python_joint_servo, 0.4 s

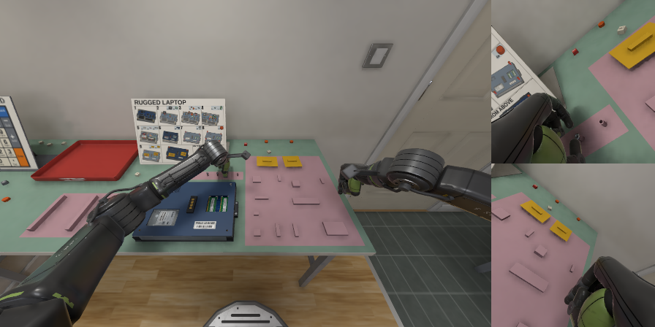R joints 86 79 -85 129 -119 68 -124, 431 -304 908, -1 1 -100, 100 -1 -1, 0, tips 21 44 80, 17 46 124, 6 43 75, -10 41 66, -23 39 59. L joints 61 19 -63 76 31 -74 50, 623 84 799, -1 0 -100, -100 0 1, 8, tips 17 -31 106, 18 -64 108, 7 -44 74, -10 -41 66, -21 -39 60. Torso joints 346. Base. Head 0 42. Camera 106 -2 1321, 74 0 -67, 0 -100 0
right.servo_j([1.499, 1.379, -1.485, 2.243, -2.085, 1.193, -2.170])
right.gripper.move(0.000)
right.move_thumb(0.021, 0.044, 0.080)
right.move_index(0.017, 0.046, 0.124)
right.move_middle(0.006, 0.043, 0.075)
right.move_ring(-0.010, 0.041, 0.066)
right.move_little(-0.023, 0.039, 0.059)
left.servo_j([1.063, 0.332, -1.094, 1.334, 0.545, -1.292, 0.880])
left.gripper.move(0.008)
left.move_thumb(0.017, -0.031, 0.106)
left.move_index(0.018, -0.064, 0.108)
left.move_middle(0.007, -0.044, 0.074)
left.move_ring(-0.010, -0.041, 0.066)
left.move_little(-0.021, -0.039, 0.060)
torso.move(0.346)
base.move(0.000, 0.000, 0.000)
head.move(0.000, 0.734)

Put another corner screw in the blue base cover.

right.move_thumb(0.021, 0.044, 0.081)
right.move_index(0.017, 0.048, 0.125)
right.move_middle(0.006, 0.044, 0.075)
right.move_ring(-0.010, 0.040, 0.067)
right.move_little(-0.022, 0.038, 0.060)
left.servo_j([1.055, 0.331, -1.096, 1.328, 0.538, -1.280, 0.882])
left.gripper.move(0.007)
left.move_thumb(0.017, -0.033, 0.106)
left.move_index(0.018, -0.061, 0.108)
left.move_middle(0.007, -0.043, 0.073)
left.move_little(-0.021, -0.040, 0.059)
